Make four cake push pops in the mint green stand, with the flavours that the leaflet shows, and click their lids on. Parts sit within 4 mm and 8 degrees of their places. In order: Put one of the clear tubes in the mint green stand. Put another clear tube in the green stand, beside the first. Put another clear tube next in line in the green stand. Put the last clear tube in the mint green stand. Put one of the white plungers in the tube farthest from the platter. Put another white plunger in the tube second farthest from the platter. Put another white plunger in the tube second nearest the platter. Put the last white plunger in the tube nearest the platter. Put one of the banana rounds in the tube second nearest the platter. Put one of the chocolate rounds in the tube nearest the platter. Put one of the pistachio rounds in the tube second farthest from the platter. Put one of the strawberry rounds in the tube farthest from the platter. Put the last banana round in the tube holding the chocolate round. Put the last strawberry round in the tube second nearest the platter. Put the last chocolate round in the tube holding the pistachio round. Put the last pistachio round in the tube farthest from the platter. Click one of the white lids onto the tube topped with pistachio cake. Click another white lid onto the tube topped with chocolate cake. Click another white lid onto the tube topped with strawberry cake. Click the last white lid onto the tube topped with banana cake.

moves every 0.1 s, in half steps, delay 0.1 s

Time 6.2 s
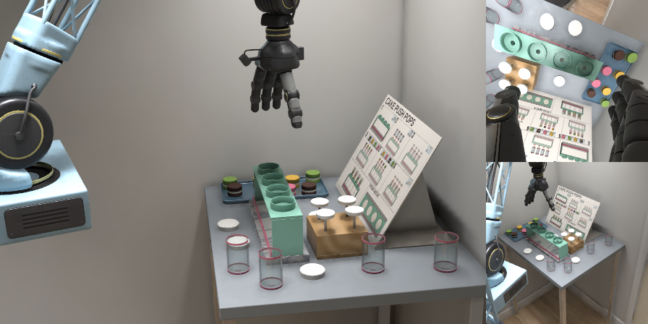C519 R521616680500600500463500593152t500408676i530590678m500590678r470590678e448486614

hold
B505500500
B516500500
B527500500
B528500500
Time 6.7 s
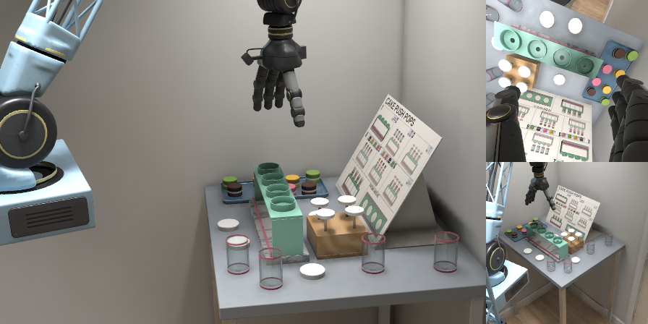C519 R528616683500600500463500593152t500408676i530590678m500590678r470590678e453485616

B518500500
hold
hold
hold
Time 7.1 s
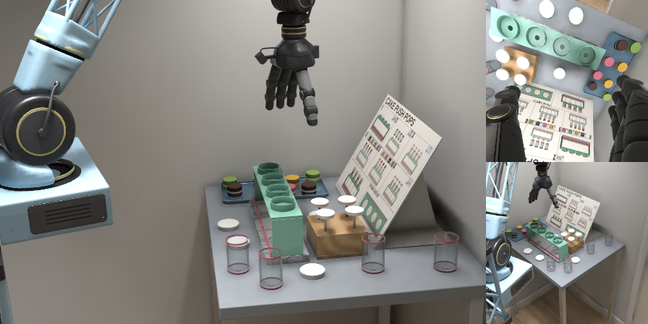C519 R530615684500600500463500593152t500408676i530590678m500590678r470590678e457486617

hold
hold
hold
R490506482500520500500t500502500i500498500m500498500r500498500
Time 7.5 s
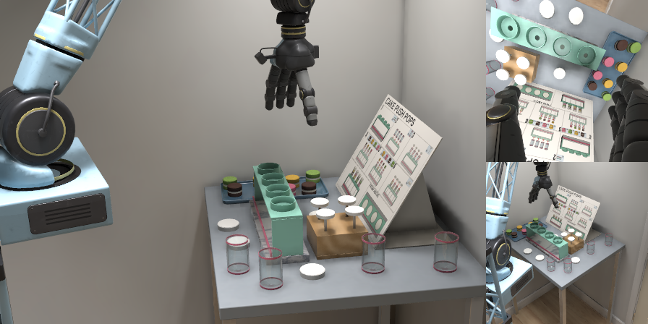C519 R530616684500600500463500593152t500408676i530590678m500590678r470590678e457486618

R479516461500542500500t500506500i500494500m500494500r500494500
R464522437500566500500t500509500i500491500m500491500r500491500
R456526421502582499500t500510500i500490500m500490500r500490500
R452532414502592499500t500510499i500490499m500490499r500490499
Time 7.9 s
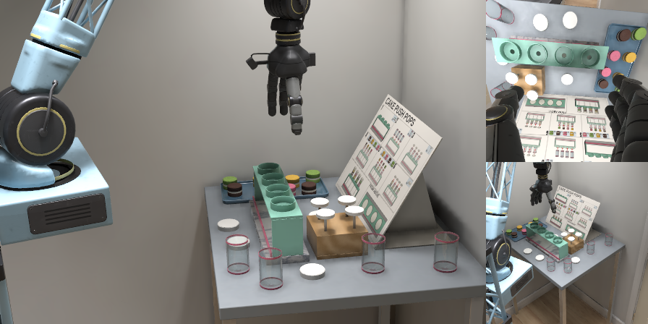C519 R524620673501600501503499600140t500417677i530581679m500581679r470581679e451481615

R451532410500594500500t500508499i500490499m500490499r500490499
R452532412501594502500t500507500i500490500m500490500r500490500
R452532412500594500500t500506500i500490500m500490500r500489500
R452534412500594500500t500507500i500489500m500489500r500489500
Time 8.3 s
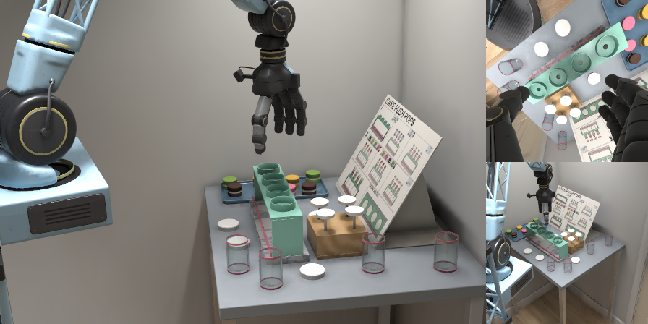C519 R514627653502600501570498571116t500426676i530566678m500566678r470566678e442477611

R450532413500592500500t500508499i500488500m500488500r500488500
R452532414500592500500t500508499i500488500m500488500r500489500
R452532414499594498500t500508499i500488500m500488500r500489500
R452532412499594498500t500509500i500489500m500489500r500489500
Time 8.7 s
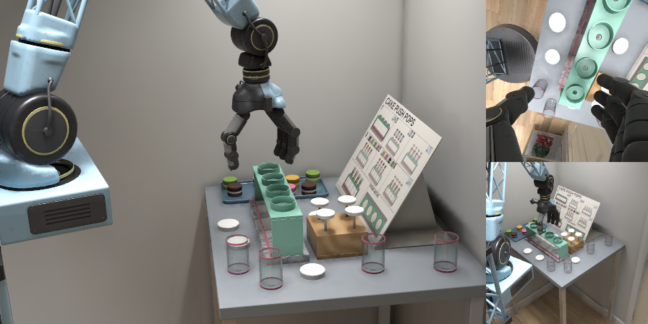C519 R504634636503600501599497514093t500435676i530552678m500552678r470552678e436474609

R452532412499594498500t500510500i500489500m500489500r500488500
R452532414500592500500t500511500i500495500m500495500r500495500
R454532417498590501500t500511500i500495500m500495500r500495500
R462526431498574501500t500510500i500497500m500497500r500497500
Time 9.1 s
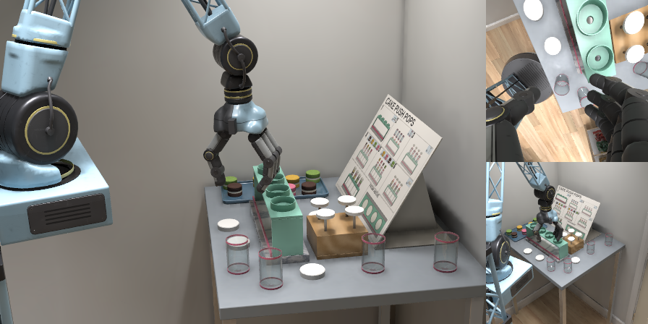C519 R496640621503600499591497458076t500446676i530545678m500545678r470545678e433472607

R473518451498554501500t500511500i500497500m500497500e494500511
R486508473498528501500t500505500i500496500m500496500r500496500
R494504492t500501500i500499500m500499500r500499500
Rt500502500
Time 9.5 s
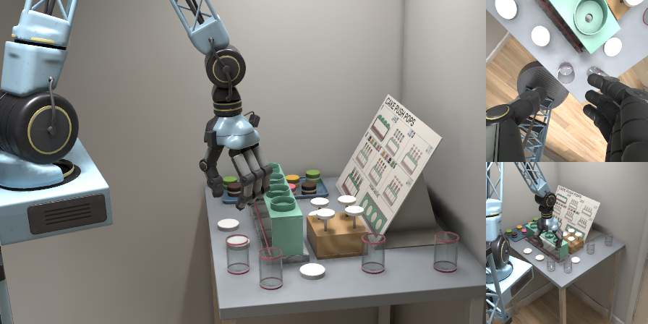C519 R492642614502600498578497437064t500453676i530541678m500541678r470541678e432472608

Rt500504500i500499500m500499500r500499500
Rt500511498i500495499m500495499r500495499
R500508500t500502500i500501500m500501500r500501500
R500524500i500502500m500502500r500502500
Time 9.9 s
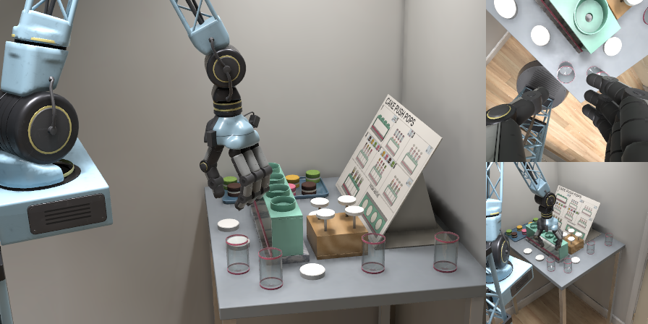C519 R492642614503600498578497437056t500460675i530539678m500539678r470539678e433473609

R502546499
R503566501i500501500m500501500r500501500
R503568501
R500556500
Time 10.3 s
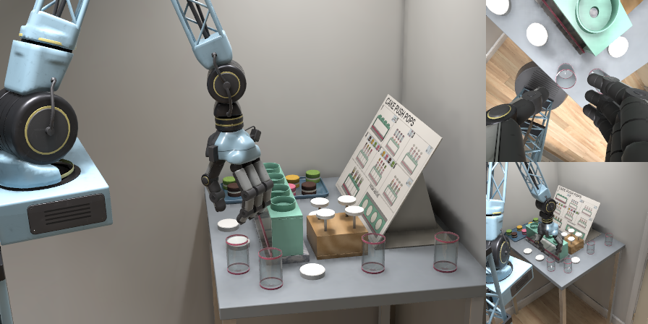C519 R492655614502600497578497437061t500457676i530541678m500541678r470541678e444478614

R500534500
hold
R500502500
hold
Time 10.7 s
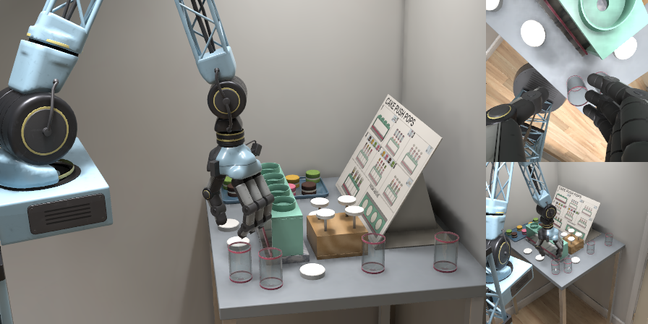C519 R492658614502600498578497437061t500457676i530541678m500541678r470541678e449481615

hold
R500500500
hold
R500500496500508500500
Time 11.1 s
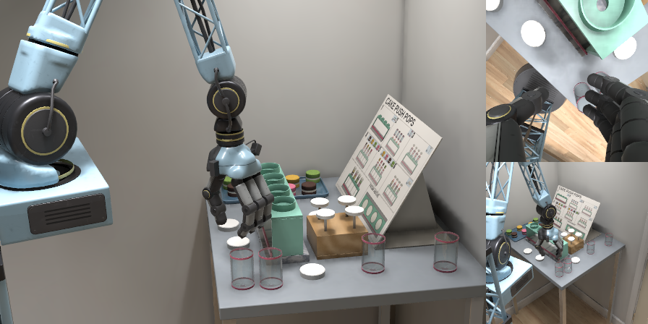C519 R492658614502600498578497437061t500457676i530541678m500541678r470541678e449481615

R503500481500532500500
R506500467500556500500
R505500456500574500500
R506500452500582500500
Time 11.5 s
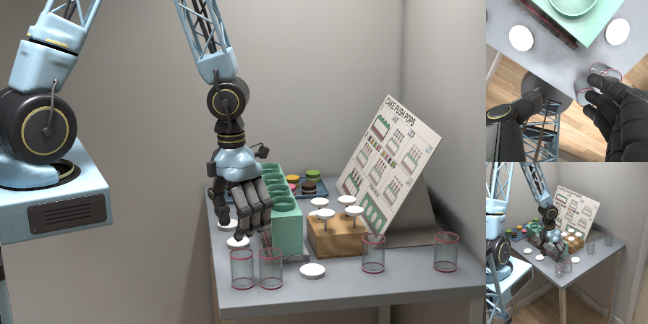C519 R493658608502600497553497415061t500457676i530541678m500541678r470541678e450481616

R507500449500586500500
R507500451500582500500
R507500456498574501500
R505500465498558501500
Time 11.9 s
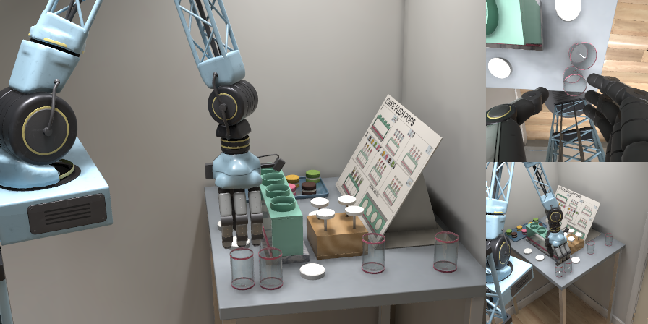C519 R494658598499600497493497400061t500457676i530541678m500541678r470541678e452482617

R503500481497534499500
hold
hold
R500500500500498500500
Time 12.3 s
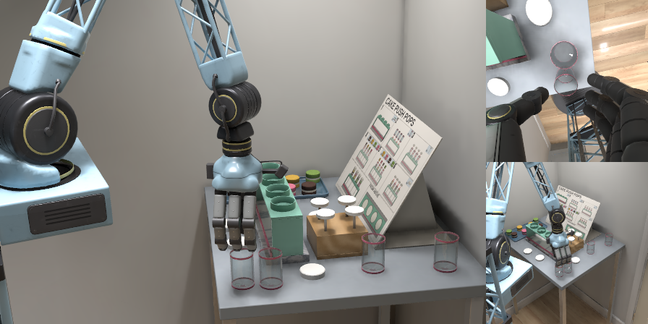C519 R495658596500600496484496401061t500457676i530541678m500541678r470541678e452483618

hold
hold
R498516501
R498532501
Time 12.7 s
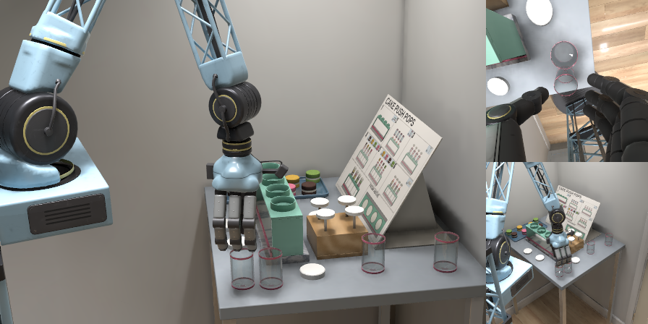C519 R494660596500600497484497401061t500457676i530541678m500541678r470541678e453483618

R499546498
R500548500t500502500i500499500m500499500r500499500
R498540501t500505500i500495500m500495500r500495500
R500528500t500508500i500492500m500492500r500492500
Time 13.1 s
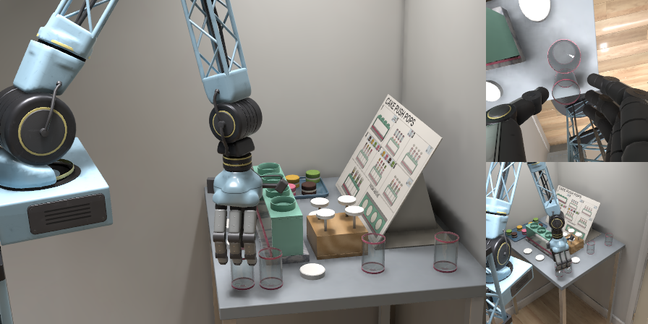C519 R494669596499600496484496401056t500459676i530539678m500539678r470539678e463489616

R500514500t500505500i500495500m500495500r500495500
Rt500505500i500495500m500495500r500495500
Rt500505500i500495500m500495500r500495500
Rt500502500i500499500m500499500r500499500
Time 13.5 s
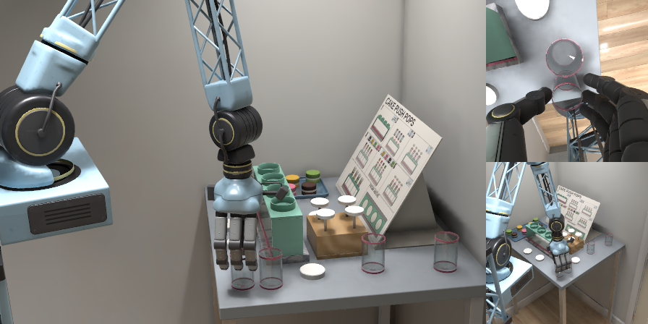C519 R494670596500600496485496401047t500464676i530533678m500534678r470533678e465490615

Rt500505499i500499500m500498500r500499500
Rt500508498i500498499m500496499r500498499
Rt500509498i500497499m500495499r500497499
R500492500t500509498i500495499m500492498r500495499
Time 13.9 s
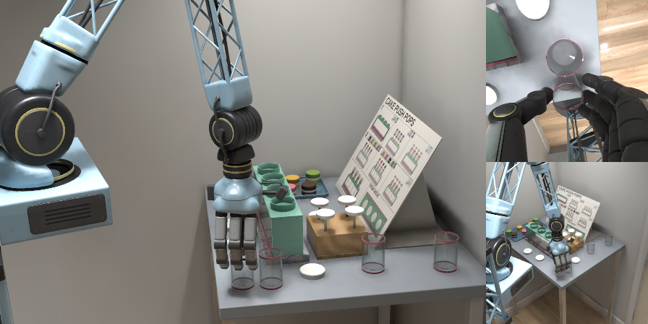C519 R494670596500600497485497401045t500467675i530531677m500536678r470530677e465490614

R500478500m500491498
R500456500m500490498
R499432498e424458506
R499416509499488503500t500506499m500491499e410450497
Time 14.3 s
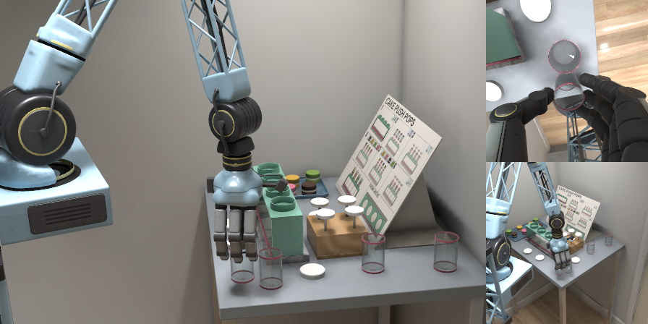C519 R494662596500600497485497401044t500468675i530528677m500536678r470528677e456485616

R503412523500468504500t500505499m500492499
R511414541498446505500t500504500i500501501r500501501
R523416560497424508500t500503500m500492499
R532418571496408510500m500493499
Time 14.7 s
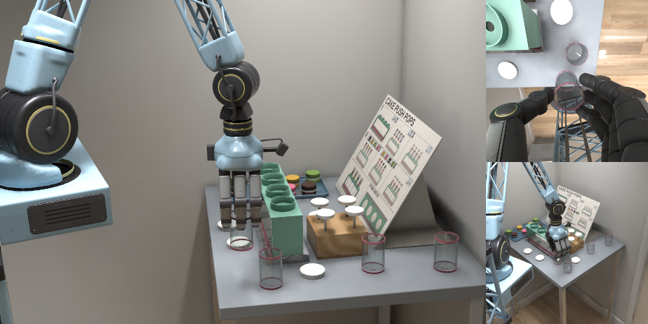C519 R496645604498600496518496402045t500467676i530529678m500535679r470528678e438476614

R543428575495400513500t500502499i500501500m500494499r500501500
R548442577492398512500i500501500r500501500
R551458578489398511500t500501499i500502500m500495499r500502500
R553474579489398509500i500501500m500494499
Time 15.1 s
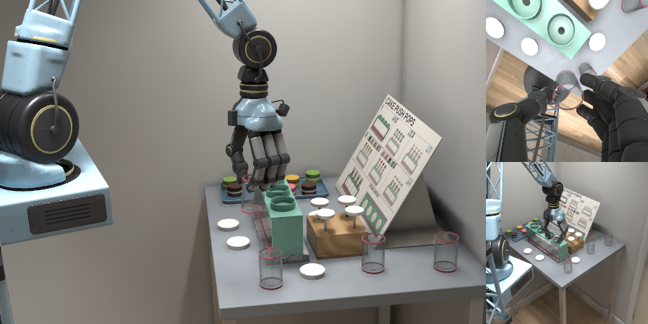C519 R505632619496599488577496436045t500466676i530530678m500535679r470530678e434475615

R558492580490398507500t500503500m500493499r500501500
R558504575491404504500t500506499i500498500r500498500
R551510563492418501500t500508498m500492498
R537510547496440500500m500493498
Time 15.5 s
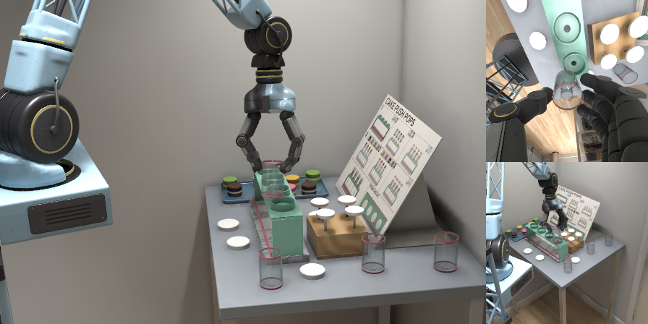C519 R517632635504598479600497503044t500467676i530529678m500535679r470529678e439479622

R521506524499468498500t500506499
Rt500504500m500493499
Ri500501500m500493499
Rt500503500m500494499r500501500
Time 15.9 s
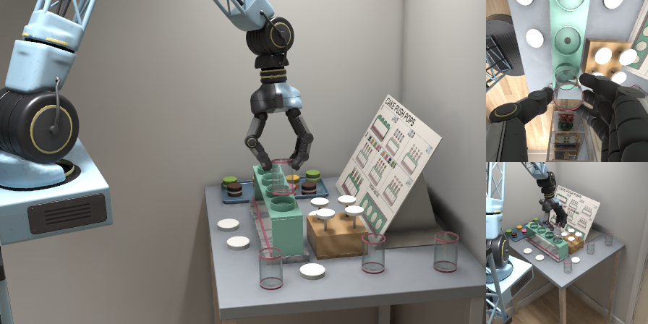C519 R519633636506598480599496511045t500467676i530529678m500535679r470528678e441480623

R500500500500500500500t500502499i500502500r500502500
R497508499m500495499
R495518498499500498500t500502499
R495524498498500496500m500494499
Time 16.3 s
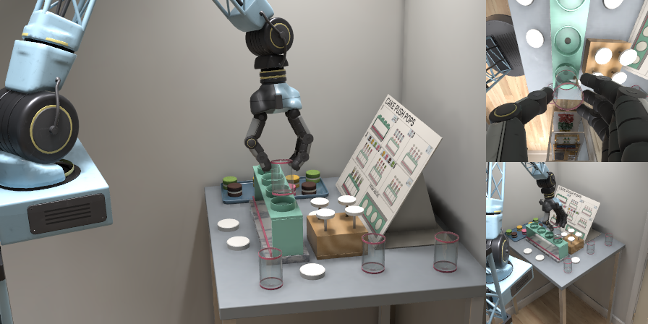C519 R518634636506598480599496511045t500466676i530530678m500535679r470530678e441480624

R497520499t500505499i500499500m500493499r500499500
R501514502t500506499i500498500r500498500
R502510504
R499508503503500501500
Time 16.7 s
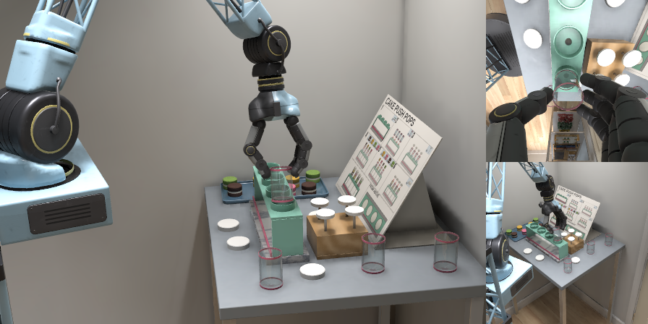C519 R518638637507598479599495511045t500467676i530529678m500535679r470529678e442482626

R498508501507500501500t500504499
R499508494512500502500t500503499i500501500m500494498r500501500
R502508488516500502500t500502500m500495499
R502508484520500502500i500502500r500502500
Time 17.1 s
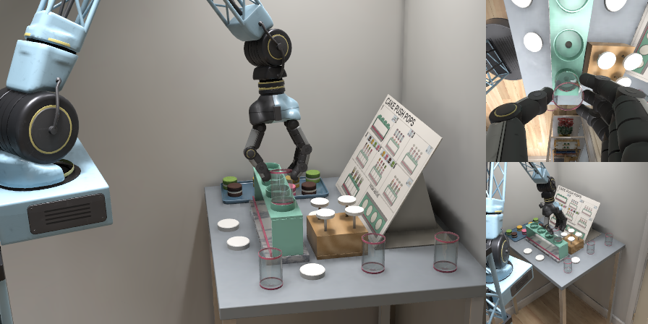C519 R518639636506599486599495511045t500466676i530529678m500535679r470529678e444481622

R501506482520500502500i500501500r500501500
R502506484518500501500t500501500m500498500
R502506488514500503500i500499500m500501500r500499500
R501506493509500501500t500500499i500499500r500499500
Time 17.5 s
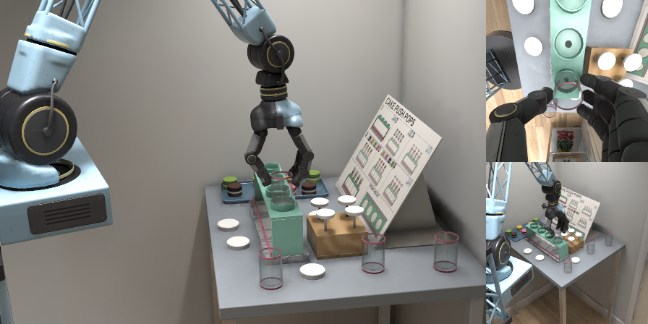C519 R518641633505600498599495511047t500466676i530530678m500536679r470529678e447479614

Rt500499500i500501500m500501500r500501500
R499500498502500499500t500498500m500501500
Rt500497500i500503500m500502500r500503500
Rt500494500i500507500m500505500r500507500
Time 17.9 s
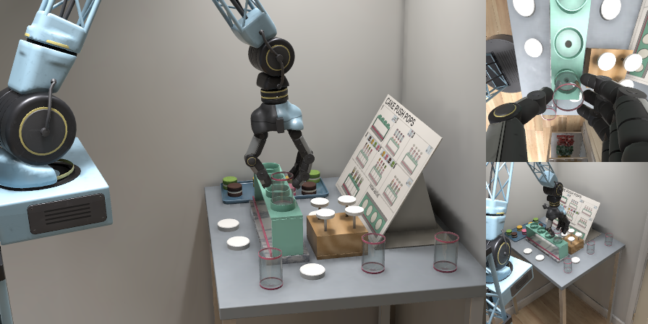C519 R518641633505600499599495510050t500464676i530531678m500537679r470531678e448479612

Ri500508500r500508500
Rm500502499
Rm500500499
R500496500t500498499i500502500r500502500
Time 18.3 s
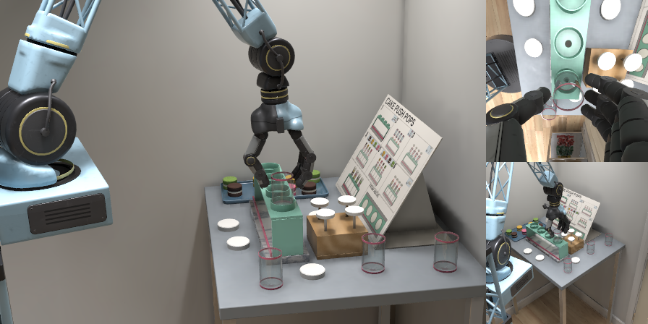C519 R518641633505600499599495510057t500460676i530538678m500540678r470538678e448479612

R500484500t500497500i500503500m500501500r500503500
R500466500t500497500
R500440500
R499430494501502502500m500501500
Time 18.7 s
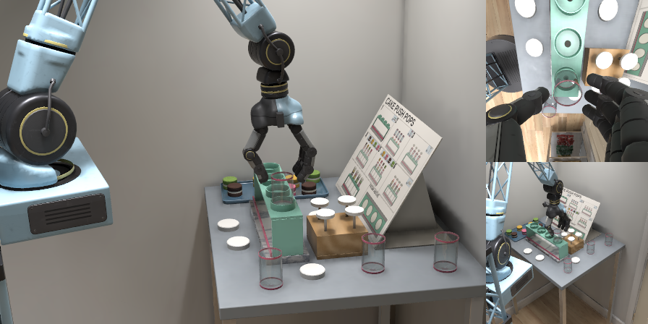C519 R518635633506600499599495511060t500457676i530541678m500541678r470541678e444477610

R500446478502504504500
R500482454502508504500
R500520428501510502500
R494548409501512502500
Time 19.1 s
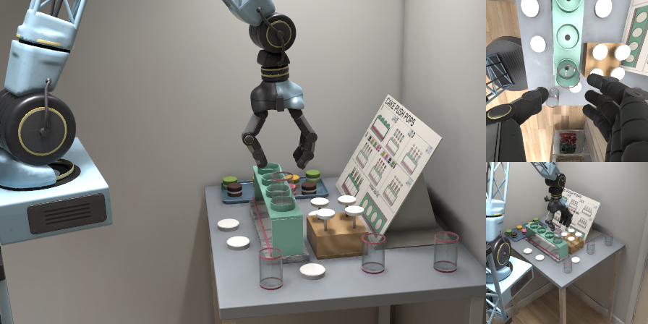C519 R518629625504600500600496506061t500457676i530541678m500541678r470541678e440474604

R485574398
R478594396500500500500
R470606404500492500500
R467602416500490500500e576534479
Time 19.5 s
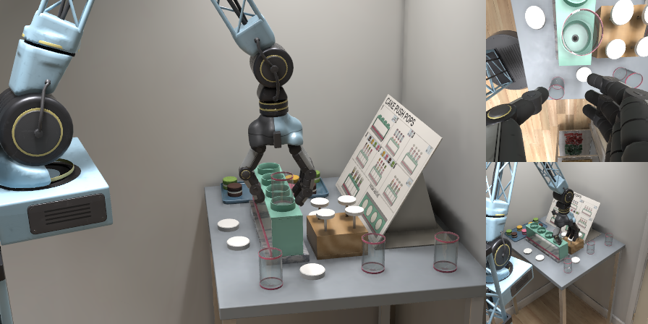C519 R515647605504600501600496505061t500457676i530541678m500541678r470541678e452478600

R471580436500490500500
R480554458499492498500
R490524481
hold
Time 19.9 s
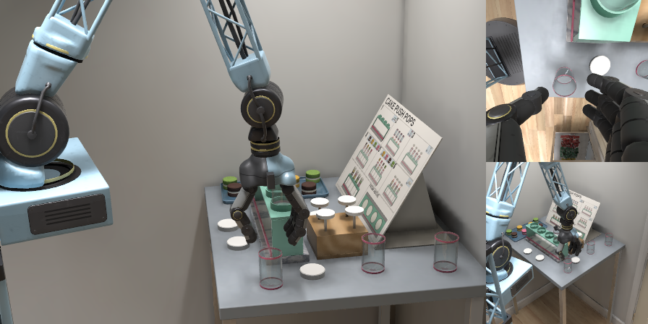C519 R510659595504600501599496510061t500457676i530541678m500541678r470541678e462483596

hold
hold
R502514499
R501530497
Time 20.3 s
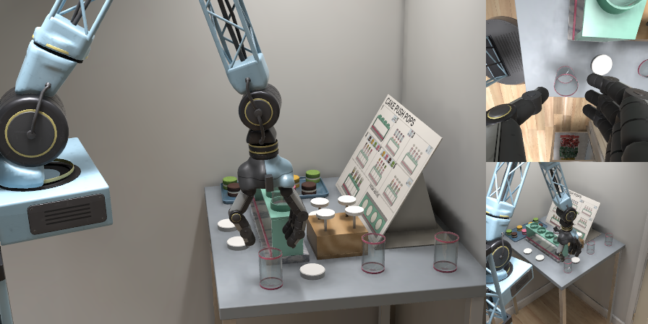C519 R510660595504600501599496510061t500457676i530541678m500541678r470541678e463483596

R501546497
R501548497t500502500i500499500m500498500r500499500
R500540500t500505500i500495500m500495500r500495500
R500528500500500500500t500509500i500492500m500492500r500492500
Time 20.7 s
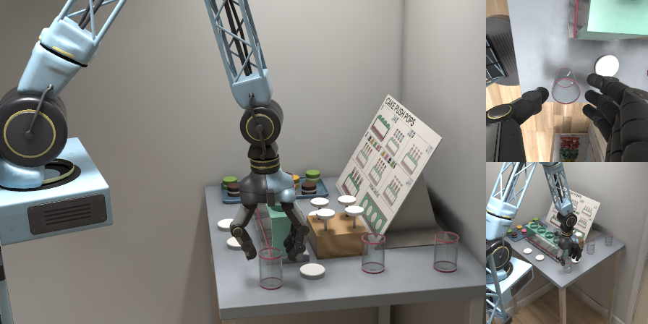C519 R510669595504600501599496510058t500458676i530540678m500540678r470540678e471489596

R500516500t500505500i500495500m500495500r500495500
Rt500505500i500495500m500495500r500495500
Rt500501500i500500501m500499500r500500501
Rt500505499i500498500m500498500r500498500
Rt500508498i500497499m500496499r500497499
